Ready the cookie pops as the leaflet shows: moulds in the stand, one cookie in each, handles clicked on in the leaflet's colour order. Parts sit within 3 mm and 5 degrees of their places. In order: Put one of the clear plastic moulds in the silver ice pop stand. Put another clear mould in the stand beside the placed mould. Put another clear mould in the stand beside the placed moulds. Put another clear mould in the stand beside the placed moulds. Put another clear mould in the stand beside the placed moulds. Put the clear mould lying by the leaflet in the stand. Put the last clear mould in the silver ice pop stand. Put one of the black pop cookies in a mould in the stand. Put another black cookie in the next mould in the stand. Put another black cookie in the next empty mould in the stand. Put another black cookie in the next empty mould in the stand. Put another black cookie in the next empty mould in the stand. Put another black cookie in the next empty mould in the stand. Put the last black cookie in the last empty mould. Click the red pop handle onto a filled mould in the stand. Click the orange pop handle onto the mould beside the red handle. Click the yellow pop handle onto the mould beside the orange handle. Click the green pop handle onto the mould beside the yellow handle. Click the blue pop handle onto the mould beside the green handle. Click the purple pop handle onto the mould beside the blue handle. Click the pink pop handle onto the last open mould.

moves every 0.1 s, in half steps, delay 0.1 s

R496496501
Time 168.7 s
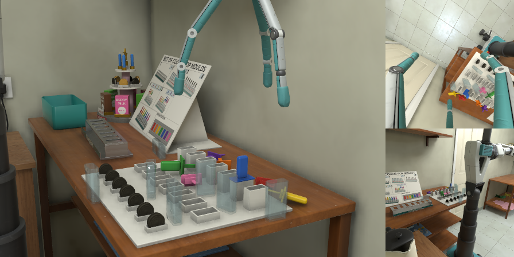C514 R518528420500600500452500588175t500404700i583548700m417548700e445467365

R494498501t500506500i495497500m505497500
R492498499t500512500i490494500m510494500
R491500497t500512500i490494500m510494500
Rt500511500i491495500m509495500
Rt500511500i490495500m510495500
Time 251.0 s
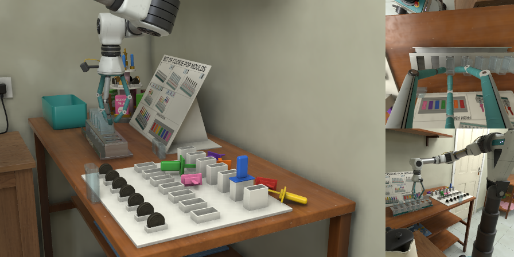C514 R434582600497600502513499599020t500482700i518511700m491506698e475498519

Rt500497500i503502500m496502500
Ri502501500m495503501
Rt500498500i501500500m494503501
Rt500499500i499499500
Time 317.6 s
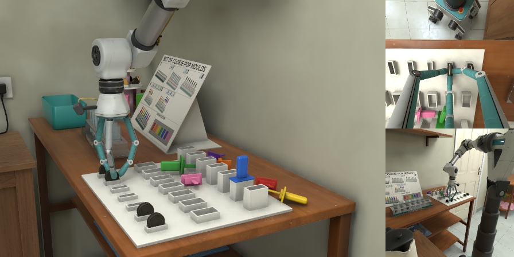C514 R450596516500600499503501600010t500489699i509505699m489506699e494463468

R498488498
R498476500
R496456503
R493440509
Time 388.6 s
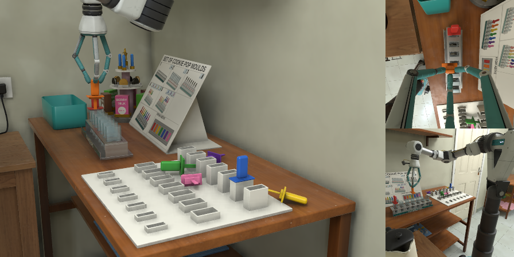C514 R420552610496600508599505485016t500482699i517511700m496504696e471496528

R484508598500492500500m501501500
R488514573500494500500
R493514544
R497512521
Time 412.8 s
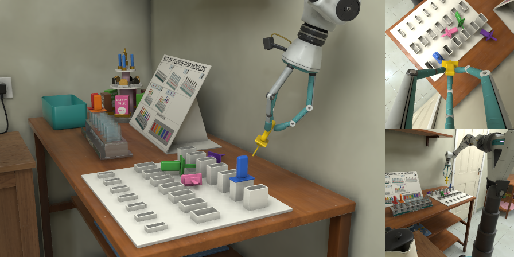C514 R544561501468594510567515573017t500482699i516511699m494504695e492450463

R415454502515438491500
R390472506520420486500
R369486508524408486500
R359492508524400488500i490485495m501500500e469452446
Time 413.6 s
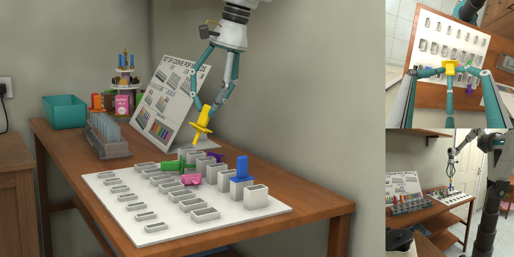C514 R505553502476597504471489595017t500482699i517511699m494504695e481424446

R369498540519394493500
R378498557519394493500
R385498574517394493500
R391498587515394493500
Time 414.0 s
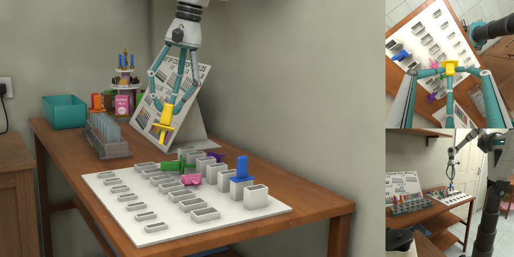C514 R483553509480598501419483556017t500482699i517511699m495504696e479422443

R393498597513394496500e544564555
R395498599512392496500e549582565
R395498599512392496500e551602573
R395498599512392496500
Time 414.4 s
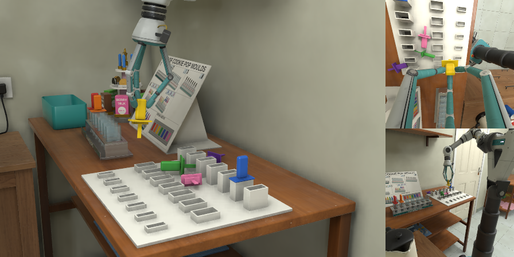C514 R464553526484599497402484493017t500482699i517511699m495503696e486431452

R395498599510394498500
R395498599508394499500t500509498i490485495m501500499
R395498599506394499500
R395498601506392501500
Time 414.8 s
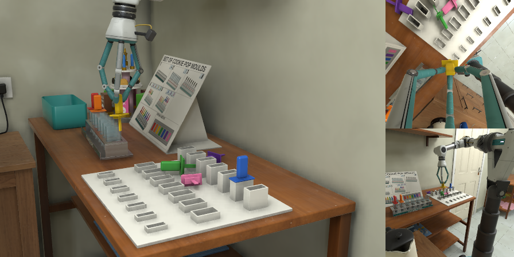C514 R447553543489599493427487433017t500481699i518510699m495503695e493456468

R402498602504392501500e464672646
R410498606504392501500e448632649
R428498614502392502500
R445498621501392504500i488488495e436554641
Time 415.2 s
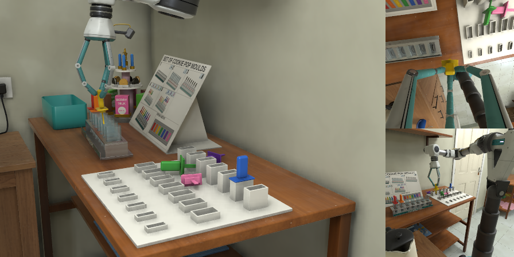C514 R431554561493599490484489402018t500481699i518509699m495504695e488488494

R463498628499392504500e441512634
R474496634499392506500e444478627
R483496637499392506500e441468619
R484496636499392508500e436462612
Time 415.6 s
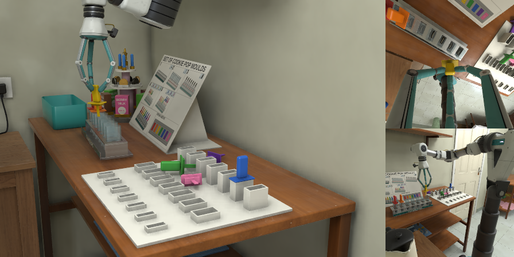C514 R424554584498599485548488413017t500481699i518510699m495504695e477494520

R486500634497394509500e427466608
R487502628497398509500
R488508611497410509500
R489512589497428507500
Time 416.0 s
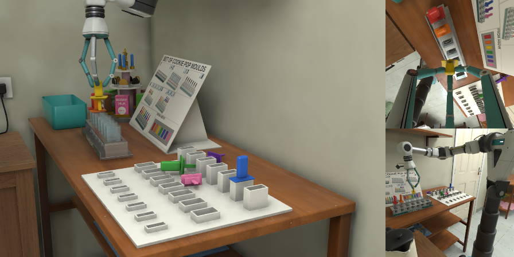C514 R423554608503598482591490459017t500481699i518510699m495504695e463488540

R492514558499450504500
R495514531500472502500
R498510511
R498504502502496502500
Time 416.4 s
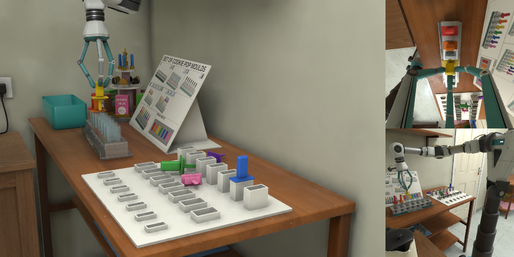C514 R422557619506598481599492487017t500481699i518510699m495504695e453486550

R498500498i488488495m500499500
hold
hold
R497498496500500498500
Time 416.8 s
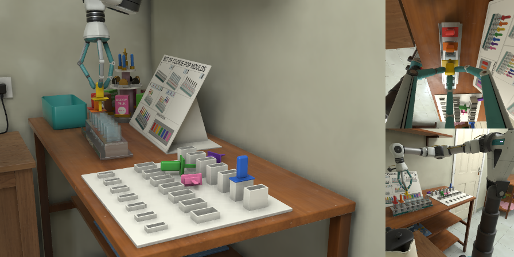C514 R422557619505598482599493488018t500481699i517510699m495503695e453486550

hold
R497498496502500498500
R497498496504502499500i488488495m502499499
R497502494506502499500
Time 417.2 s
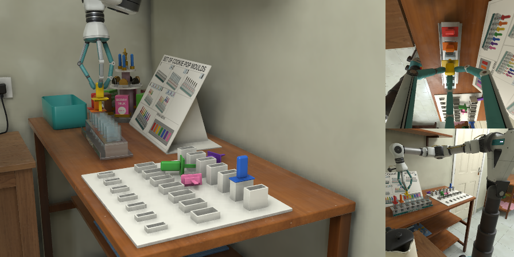C514 R422558619506598482599492488017t500481699i517510699m495503695e453486550

R497508494506502499500
R495520495504502499500
R495530497
R497536496
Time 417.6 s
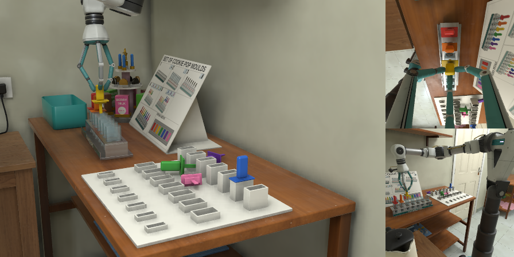C514 R421560618506599485599492487017t500481699i517510699m495503695e454487548

R497538496
R497534496
R498526498
R498516498
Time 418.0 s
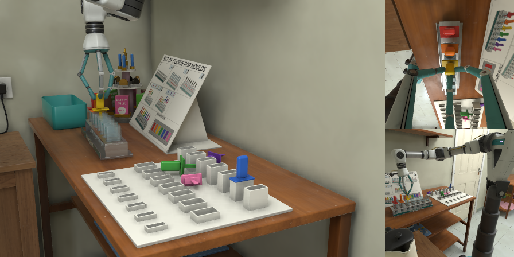C514 R421567618506599485599492486017t500481699i517510699m495503695e454490548

R498512498
hold
hold
hold
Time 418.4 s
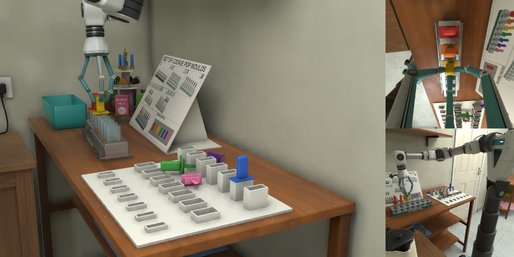C514 R421569618506599485599492486017t500481699i517510699m495503695e453491547

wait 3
R499498496
hold
hold
R497496496
hold
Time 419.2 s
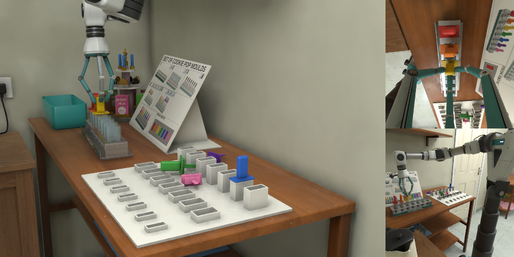C514 R422569618506599485599492486017t500481699i517510699m495503695e453491547

hold
R498502498t500512496i485486493m506497497
R498506498t500521493i474480488m516491492
R497512496t500525491i469477484m520488489
R497514496t500525491i469477484
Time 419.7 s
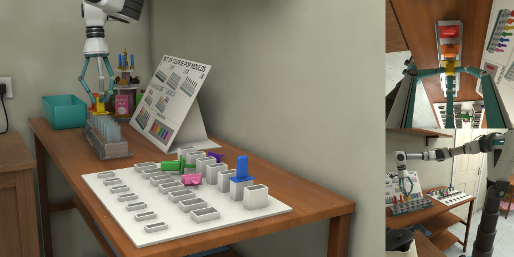C514 R422570618506599485599492486015t500482699i517510699m497503694e453492547

R499518496i469476484
R499520496
hold
hold
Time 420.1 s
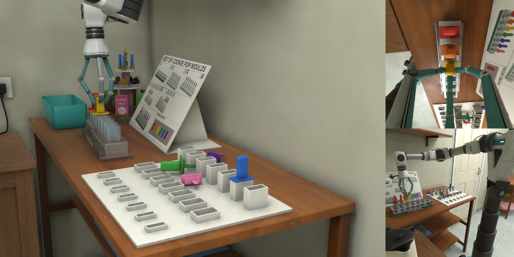C514 R421571618506599486599492486014t500483698i516511698m497503694e453492547

R501510496t500526490i468480485m518489491
R501504496t500519493i476484490m513491494
R501502496t500506498i492494497m505497498
Rt500499500i501499500m500499500
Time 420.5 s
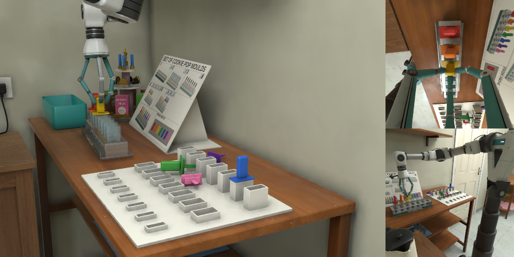C514 R421570618506599486599492486015t500483698i516512698m497503694e453492547

Rt500498500i501500500m499500500
Rt500498500i501500500
Rt500498500i502500500m498501500
Rt500496500i504501500m493504501
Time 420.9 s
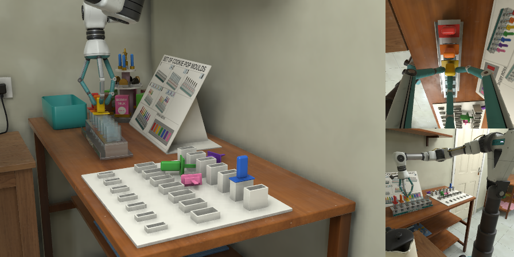C514 R422571618506599485599492486019t500480698i518513699m496503694e453492547

Rt500494501i505501500m487507503
Rt500496501i503501501m487507504
Rt500499501i501499501m490505504
hold
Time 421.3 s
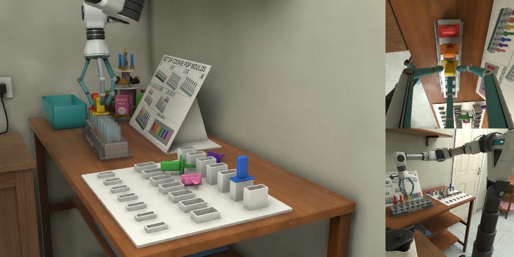C514 R422571618506599485599492486036t500474699i523514699m482511698e453492547

Rm497501501
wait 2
R496490499
R497480496
R502468488502506498500
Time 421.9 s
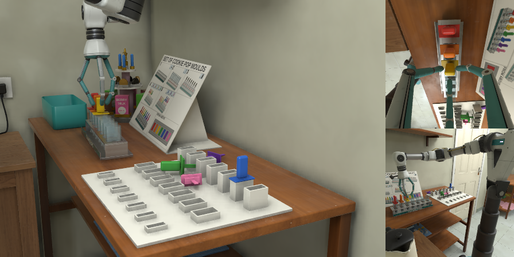C514 R422571618506599485599492486038t500475699i522513700m479512699e453492547

R514464473504516497500t500502500i497499500m502499500
R533474442506532497500t500503499i496498499m504498499
R552490412507548495500t500512496i485492495m515491495
R568508383507562495500t500501500i498499500m502499500
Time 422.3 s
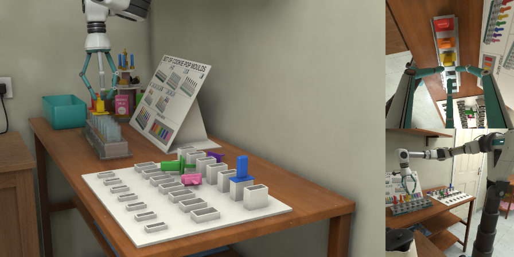C514 R425566612506599487596491474031t500478699i519511699m481511699e459490543

R575516370507568495500t500509498i489493497m511494497
R578520363507572495500t500496503i506503503m493504503
R578522361507574495500i505503502
R578522359508576497500t500494502
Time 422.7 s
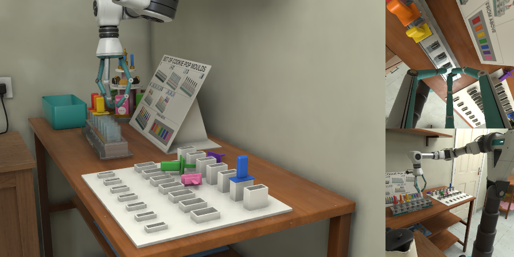C514 R439569590505599490577490437019t500482699i513507698m487508698e476491522

R578522361508576497500
R578520361508574497500
R576520361508574499500
R578522361508574499500
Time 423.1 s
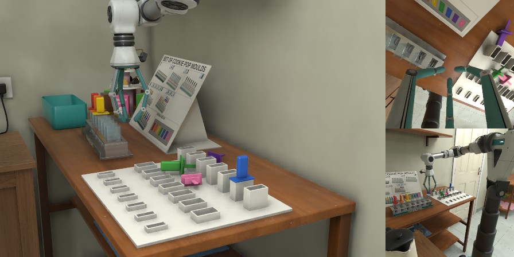C514 R453574566503600494541493409029t500479700i518510700m482510700e489483496

R578522361506574499500
R578522363506574501500
R575522368506572501500
R566526385506562501500
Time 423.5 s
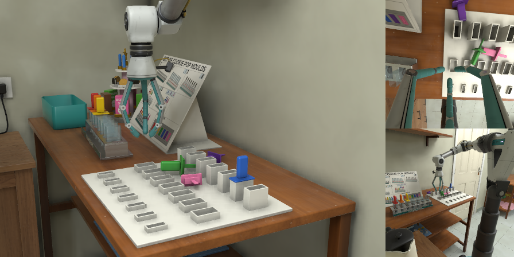C514 R468578542501600498496498400029t500479700i518510700m482510700e494466473

R549528409504550501500
R531526442502532502500
R515520471
R504512487500506500500
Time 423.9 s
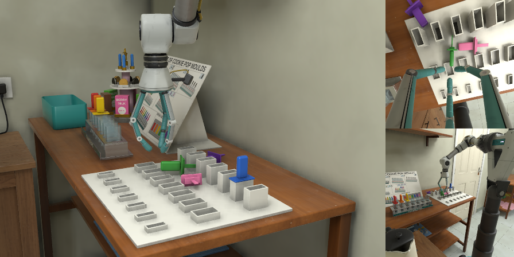C514 R477583528500600500469500405029t500479700i518510700m482510700e492453462

hold
hold
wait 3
R496498501
R496498503
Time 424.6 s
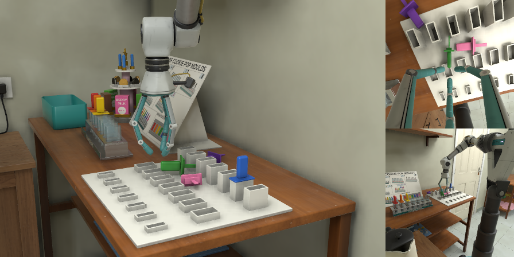C514 R477585527500600500467500406029t500479700i518510700m482510700e492453462

hold
hold
hold
R498500498
R500506498500498500500
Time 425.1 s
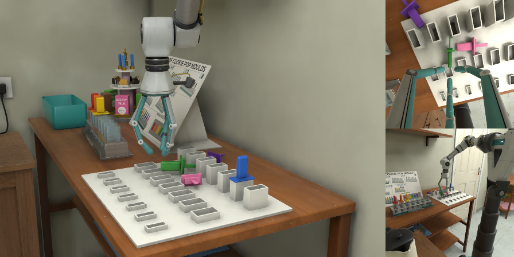C514 R477585528500600500467500406029t500479700i518510700m482510700e493453462

R500520498
R500534498
R498542498
R498542498
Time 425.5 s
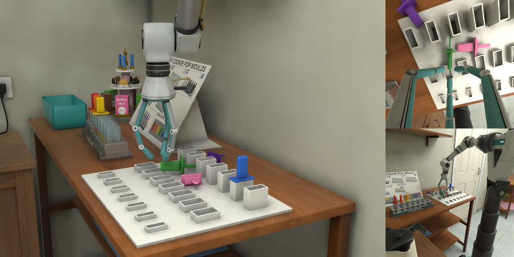C514 R477589527500600500468500405029t500479700i518510700m482510700e493455463

R498534498
R498524498
hold
hold
